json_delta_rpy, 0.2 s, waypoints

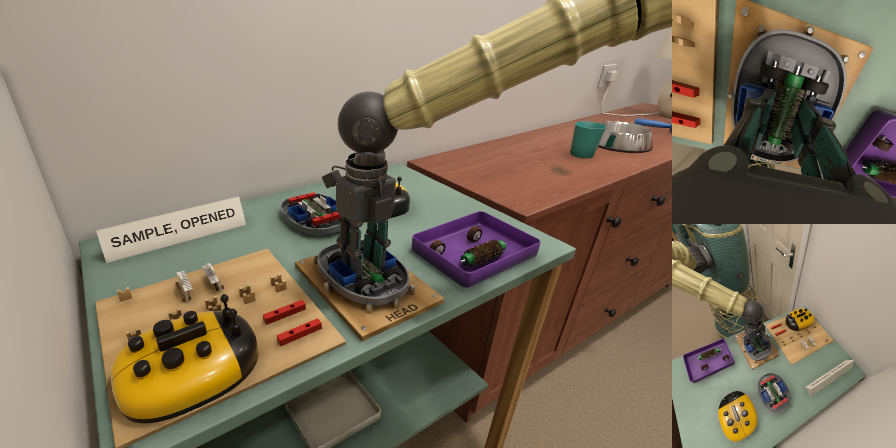R 721 -257 852, 0 0 -100, -22 -98 -1, 34. Camera 336 172 1244, 63 -60 -49, -69 -72 -1

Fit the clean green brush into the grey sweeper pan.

{"arm": {"position": {"x": 0.2, "y": -0.2, "z": 4.7}, "rotation": {"roll": -0.1, "pitch": -0.3, "yaw": 0.0}, "grip": 0.29}}
